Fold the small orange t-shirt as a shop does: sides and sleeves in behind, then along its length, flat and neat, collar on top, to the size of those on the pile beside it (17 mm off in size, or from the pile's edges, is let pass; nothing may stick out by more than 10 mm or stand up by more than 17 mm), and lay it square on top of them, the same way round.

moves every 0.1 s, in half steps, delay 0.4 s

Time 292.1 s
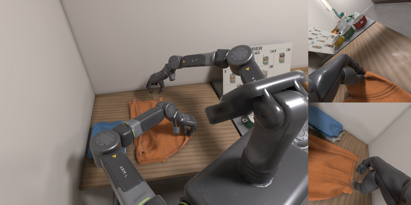C544 R496666450494600501401494511030t515524624i524569625m506569625r490541565l479539559e585595409 L536685387504600501402505481000t515462626i525452625m509448626r491460563l479461557e457624330

Lr499500497l500499498
L499504498r499499497l500499498
Ll500499498
L499502498
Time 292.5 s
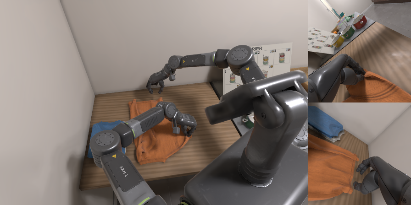C544 R496666450494600501401494511030t515524624i524569625m506569625r490541565l479539559e585595409 L536685387504600501402504481000t514461625i525452625m506448626r491460560l479460554e457624330

Lr500498499l500499499
hold
hold
Lr500499499
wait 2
L498494497
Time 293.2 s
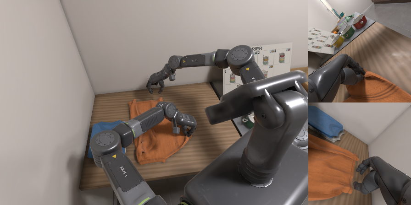C544 R496666450494600501401494511030t515524624i524569625m506569625r490541565l479539559e585595409 L536685387504600501402505481000t514461625i525453625m506449626r490457556l478458551e457625330

L496486498
L493474497499502503500
L491466496
L490462495
L485462495499500503500
L482460494498500504500
L478460495499500506500
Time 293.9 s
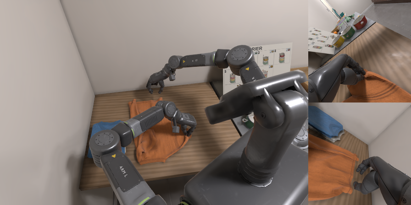C544 R496666450494600501401494511030t515524624i524569625m506569625r490541565l479539559e585595409 L536683387504600501402504482000t514461625i525453625m506449626r490457556l478458551e457623330

L472460494499500506500
L465458493500500507500e484466489
L459462490498500508500e483466487
L453466489498500508500e481468484
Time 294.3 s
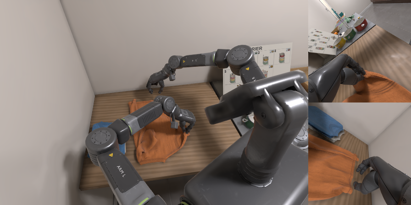C544 R496666450494600501401494511030t515524624i524569625m506569625r490541565l479539559e585595409 L533676387502600500402502482000t514461625i525453625m506449626r490457556l478458551e455619329

L451474490498500508500
L449480489497500511500
L449486489497500511500
L449490489498500513500
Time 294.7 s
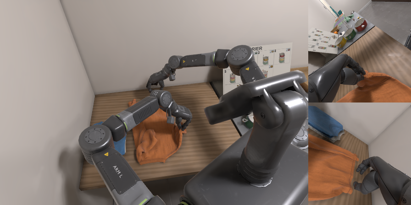C544 R496666450494600501401494511030t515524624i524569625m506569625r490541565l479539559e585595409 L527669386497600500402497482000t514461625i525453625m506449626r490457556l478458551e452613327

L449494489498500513500
L451502490497500514500
L454510491497500514500
L459516490498500513500e492494491
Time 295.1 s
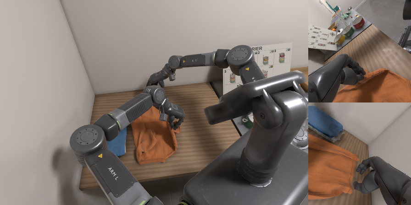C544 R496666450494600501401494511030t515524624i524569625m506569625r490541565l479539559e585595409 L517665384491600498402491482000t514461625i525453625m506449626r490457556l478458551e449609324

L464520492498500513500e497490495
L470522493498500513500
L476524496498500513500
L482524494499500510500
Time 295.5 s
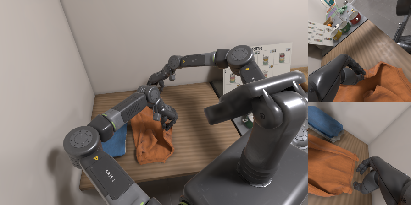C544 R496666450494600501401494511030t515524624i524569625m506569625r490541565l479539559e585595409 L507665382483598496403482482000t514461625i525453625m506449626r490457556l478458551e446607321

L485524495498500508500
L490522495498500508500
L491520496500500507500
L495516496500500507500
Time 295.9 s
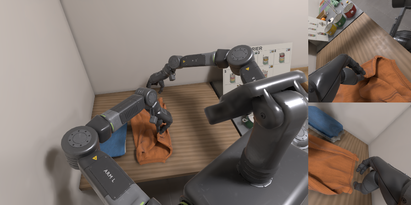C544 R496666450494600501401494511030t515524624i524569625m506569625r490541565l479539559e585595409 L501670381475597495405474483000t514461625i525453625m506449626r490457556l478458551e446606320

L498510497
hold
hold
hold
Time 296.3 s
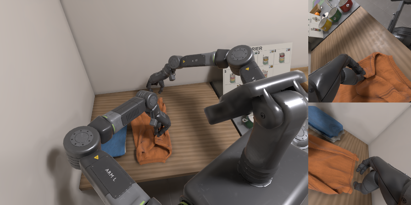C544 R496666450494600501401494511030t515524624i524569625m506569625r490541565l479539559e585595409 L498674381469595494407469483000t514461625i525453625m506449626r490457556l478458551e446607321

R505500497499498498500t500502500i500498500m500498500 L498498497
R511504495499494498500t501508499i500497500m500496499 L495498496
R518508496499492498500t500501500i500499500m500499500 L491498496501500502500
R521512496502490499500t500508498i499496499m500496498l500500499 L491498496
R523514495501490497500t499498500i500500501m500501500l500499500 L490500495499500503500
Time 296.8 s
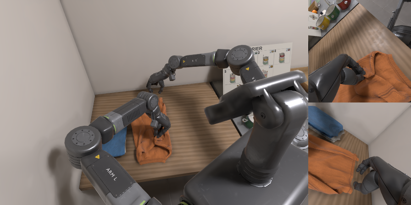C544 R496666450494600501401494511030t515524624i524569625m506569625r490541565l479539559e585595409 L498676381468594494407467483000t514461625i525453625m506449626r490457556l478458551e447607321

R524518492501488497500t500498501i500500501 L490500495499500503500
R522520494501490497500m500502501l500500501 L488500496
R520522495501490497500 L489500497501500502500
R517520494499492498500 L491502496499500503500
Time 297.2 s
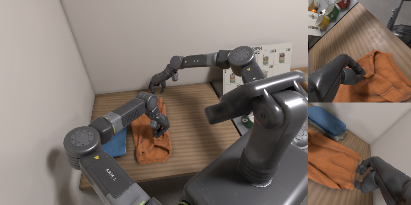C544 R500668450495600500400495506021t515530623i523566625m506565624r490541565l479539559e587596410 L497676381467594494407466483000t514461625i525453625m506449626r490457556l478458551e446607321

R515520493499492498500 L492504495500500504500
R511518495499494498500 L493504497
R509518495501494497500 L495502496
R504514495 L496502498
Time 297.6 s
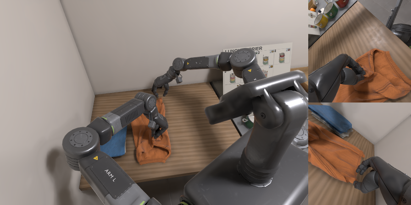C544 R504672449497600500400497499026t515526625i524567626m506567625r490541566l479539560e589599411 L495676380466594494408465483000t514461625i525453625m506449626r490457556l478458551e446607320

R502510496
L498500497
hold
hold
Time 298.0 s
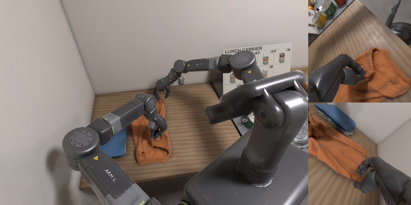C544 R506677449498600500400498495026t515526625i524567626m506567625r490541566l479539560e590602411 L493677380464593494409463483000t514461625i525453625m506449626r490457556l478458551e445607320

hold
R500502496
R498506497501498502500
R496512498
R494514499499500503500
R493518497499500503500
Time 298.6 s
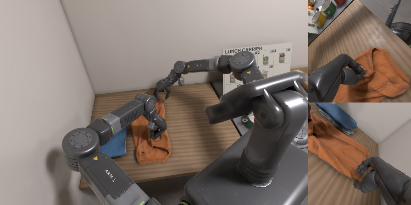C544 R506678449499600500400499495026t515526625i524567626m506567625r490541566l479539560e590603411 L493678380464593494408463483000t514461625i525453625m506449626r490457556l478458551e445608320

R496516498500500504500
R496514498
R496508498
R498504497
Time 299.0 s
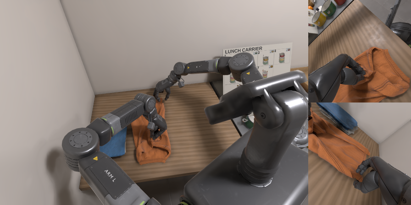C544 R506680449498600500400498494026t515526625i524567626m506567625r490541566l479539560e590605412 L493678380464593494408463483000t514461625i525453625m506449626r490457556l478458551e445608320

hold
R501498497
hold
hold
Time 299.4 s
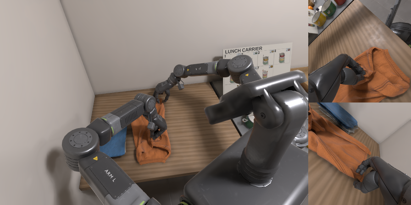C544 R505683449496600500400496494026t515526625i524567626m506567625r490541566l479539560e590607412 L493678380464593494408463483000t514461625i525453625m506449626r490457556l478458551e445608320

hold
R499500498
R499502498
R498502497
R500502496
R501502497
R501502497
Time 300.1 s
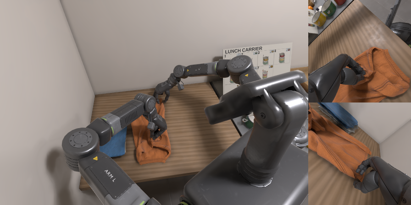C544 R505684449496600500400496494026t515526625i524567626m506567625r490541566l479539560e589608412 L493678380464593494408463483000t514461625i525453625m506449626r490457556l478458551e445608320

R499502498i500501499
hold
hold
Rt499500499
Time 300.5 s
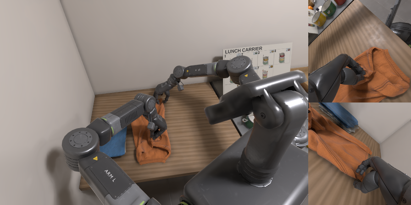C544 R504685449496600500400496494026t515526625i523567626m506567625r490541566l479539560e589608412 L493678380464593494408463483000t514461625i525453625m506449626r490457556l478458551e445608320

R501502497
hold
Ri500500501
hold
Rt499501500i500499500m500498500
Rt500503501i500495500m500496501
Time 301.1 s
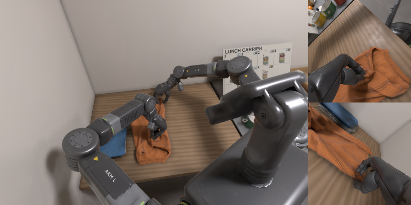C544 R504685449496600500400496494026t515526624i524568625m506567625r490541566l479539560e589609412 L493678380464593494408463483000t514461625i525453625m506449626r490457556l478458551e445608320

Ri500495500
Rt500504500i500495500m500495500
Rt500506500i500494500m500494500
Rt500506500i500495500m500494500
Rt500506500i500495500m500495500
Rt500507500i500494500m500494500
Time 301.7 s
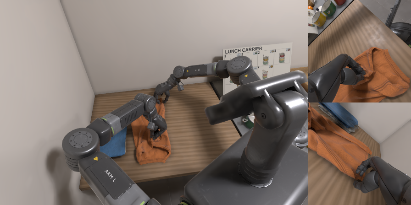C544 R504685449495600500400495494022t515527625i524563626m506564626r490541566l479539560e589608412 L493678380464593494408463483000t514461625i525453625m506449626r490457556l478458551e445608320

Rt500507500i500494500m500494500
Rt500507500i500494500m500494500
Rt500507499i500493499m500494499
Rt500509499i500493498m500494499
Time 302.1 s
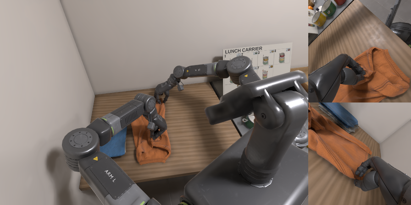C544 R504685449496600500400496494010t515532625i524557626m506557626r490541566l479539560e589608412 L493678380464593494408463483000t514461625i525453625m506449626r490457556l478458551e445608320

R502502496500500500500t500509499m500494499
Rt501512496i498495498m499496497l500500499
Rt502520493i497492497m499492496r500500497l501500497
R501504497t502527489i496488495m498488493
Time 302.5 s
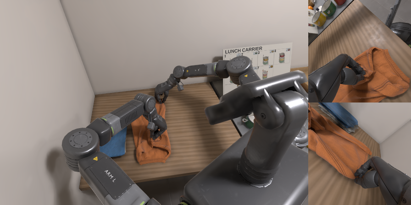C544 R504685449495600500400495494000t515537626i524551626m507552626r490541566l479539560e589608412 L493678380464593494408463483000t514461625i525453625m506449626r490457556l478458551e445608320

Ri496488495
Rr500500497l501500497
Ri495490496
Rt503525490i495490496r499500497
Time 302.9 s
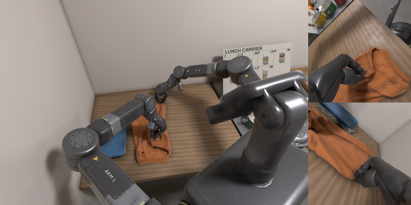C544 R504685449495600500400495494000t515538626i525550625m507551626r490541564l479539558e589608412 L493678380464593494408463483000t514461625i525453625m506449626r490457556l478458551e445608320

Rr499500497l500500498
Rl500500498
Rr500501497l500500498
Rl500501498
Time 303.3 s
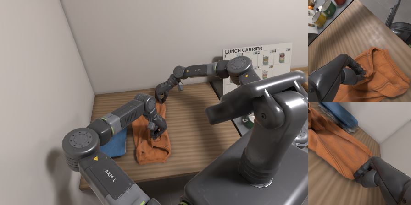C544 R504685449495600500400495494000t515539626i526548625m504549625r491540561l480539555e589609412 L493678380464593494408463483000t514461625i525453625m506449626r490457556l478458551e445608320

hold
Rr500501499l500501499
Rr500501499l500501499
hold
Rr499502499l500501499
hold
Rl500501500
hold
R501498497
R501494497501500502500
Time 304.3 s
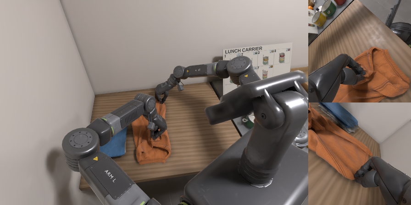C544 R504685449495600500400495494000t514539625i524548625m504549625r489543556l478542551e589609412 L493678380464593494408463483000t514461625i525453625m506449626r490457556l478458551e445608320

R499486498499500503500
R498478497500500504500
R495474496500500504500
R492474495499500506500
R488478496500500507500
R483480496501500509500
R480484494499500510500
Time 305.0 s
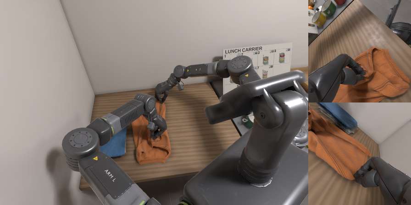C544 R504683449494600500400494494000t514539625i524548625m504549625r489543556l478542551e590608412 L493678380464593494408463483000t514461625i525453625m506449626r490457556l478458551e445608320

R475486494499500510500
R475492494499500510500
R475496494501500509500
R479500492501500509500
